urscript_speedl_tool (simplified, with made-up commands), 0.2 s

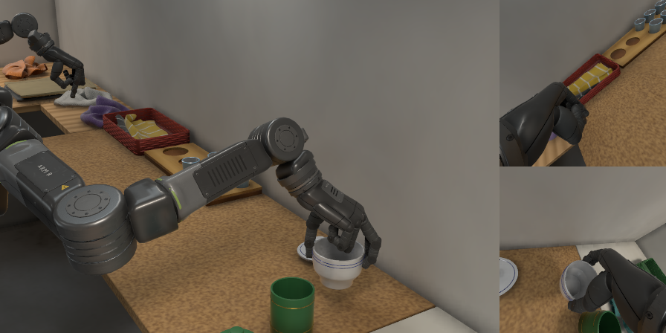R 147 510 937, 2 100 5, 96 0 -26, 76, tips 15 0 124, 24 91 125, 6 91 125, -10 41 57, -22 40 52. L -504 449 1772, 4 99 -10, -94 0 -34, 0, tips 21 -44 81, 17 -48 125, 6 -43 74, -10 -40 66, -22 -39 60. Base. Camera 602, 0 35 94, 100 0 0

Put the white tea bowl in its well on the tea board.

right: speedl(in_tool([0.123, -0.111, -0.056, 0.00, 0.01, -0.03]), a=5)
right: rq_move(93)
right: set_thumb([0.000, 0.000, 0.000])
right: set_index([0.000, 0.000, 0.000])
right: set_middle([0.000, 0.000, 0.000])
right: set_ring([0.001, 0.007, -0.005])
right: set_little([0.000, 0.000, 0.000])
left: speedl(in_tool([0.000, 0.000, 0.000, 0.00, 0.00, 0.00]), a=5)
left: rq_move(255)
left: set_thumb([0.000, 0.000, 0.000])
left: set_index([0.000, 0.000, 0.000])
left: set_middle([0.000, 0.000, 0.000])
left: set_ring([0.000, 0.000, 0.000])
left: set_little([0.000, 0.000, 0.000])
set_base([0.000, 0.000, 0.00])
